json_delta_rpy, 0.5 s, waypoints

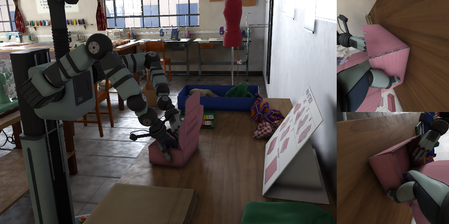R 537 -118 29, 35 -25 -90, 13 97 -22, 9, tips 13 37 102, 17 59 104, 3 59 103, -11 58 101. L 552 103 29, 73 7 -68, -5 100 5, 4, tips 14 -37 104, 18 -54 104, 3 -55 104, -10 -56 102. Base. Camera 870 -1232 577, -27 92 -29, 96 28 -4

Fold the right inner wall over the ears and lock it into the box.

{"right": {"position": {"x": -0.9, "y": 4.0, "z": -1.6}, "rotation": {"roll": 5.6, "pitch": -14.6, "yaw": 2.0}, "grip": 0.00, "thumb": {"thumb_x": 3.6, "thumb_y": 23.7, "thumb_z": -12.0}, "index": {"index_x": 0.1, "index_y": -13.0, "index_z": -3.2}, "middle": {"middle_x": 0.9, "middle_y": -7.9, "middle_z": -0.6}, "ring": {"ring_x": 0.0, "ring_y": -4.4, "ring_z": 0.2}}, "left": {"position": {"x": -1.1, "y": 0.4, "z": -3.9}, "rotation": {"roll": -0.1, "pitch": -0.3, "yaw": -0.2}, "grip": 0.00, "thumb": {"thumb_x": 3.9, "thumb_y": -26.8, "thumb_z": -15.9}, "index": {"index_x": -0.7, "index_y": 8.8, "index_z": -3.0}, "middle": {"middle_x": 0.0, "middle_y": 5.2, "middle_z": -2.0}, "ring": {"ring_x": -0.4, "ring_y": 5.3, "ring_z": -1.1}}, "base": {"forward": 0.0, "left": -0.1, "turn_left": 0.0}}
